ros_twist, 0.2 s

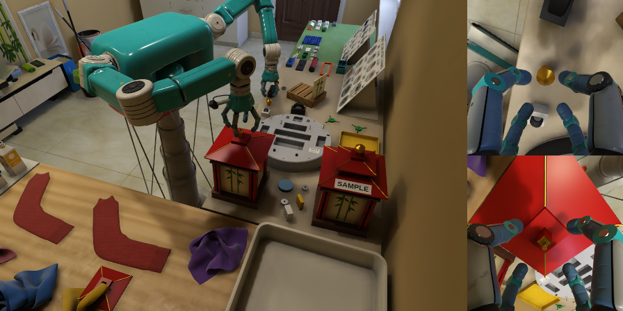R 467 -68 284, 1 0 -100, -32 95 -1, 68, tips 0 -41 123, 40 0 123, 0 40 123, -40 0 123. L 224 471 74, 0 0 -100, 17 99 0, 45, tips 0 29 123, 29 0 123, 0 -29 123, -29 0 123. Base. Camera 967 -697 872, -49 57 -66, 78 63 -2

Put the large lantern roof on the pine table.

right_twist: {linear: {x: 0.001, y: -0.003, z: -0.087}, angular: {x: 0.00, y: 0.00, z: 0.00}}
right_gripper: {position: 0.068}
right_thumb: {thumb_x: 0.000, thumb_y: 0.000, thumb_z: 0.000}
right_index: {index_x: 0.000, index_y: 0.000, index_z: 0.000}
right_middle: {middle_x: 0.000, middle_y: 0.000, middle_z: 0.000}
right_ring: {ring_x: 0.000, ring_y: 0.000, ring_z: 0.000}
left_twist: {linear: {x: 0.000, y: 0.000, z: 0.000}, angular: {x: 0.00, y: 0.00, z: 0.00}}
left_gripper: {position: 0.045}
left_thumb: {thumb_x: 0.000, thumb_y: 0.000, thumb_z: 0.000}
left_index: {index_x: 0.000, index_y: 0.000, index_z: 0.000}
left_middle: {middle_x: 0.000, middle_y: 0.000, middle_z: 0.000}
left_ring: {ring_x: 0.000, ring_y: 0.000, ring_z: 0.000}
cmd_vel: {linear: {x: 0.000, y: 0.000}, angular: {z: 0.00}}
